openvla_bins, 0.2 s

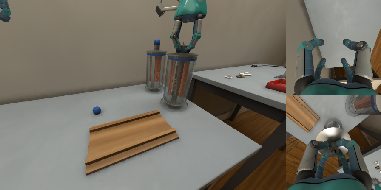R 132 -152 315, -1 88 47, 92 -18 35, 20, tips 0 -16 122, 17 0 122, 0 17 122, -17 0 122. L -376 -184 211, 1 88 47, 86 23 -45, 65, tips 0 40 123, 39 0 123, 0 -39 123, -39 0 123. Base. Head -18 28. Camera 232, 0 -88 -47

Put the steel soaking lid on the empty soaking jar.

128 128 128 128 128 128 11 128 124 132 133 128 134 128 133 134 122 128 134 128 128 128 128 128 128 133 128 128 128 128 128 128 128 128 128 128 128 128 128 128 128 128 128
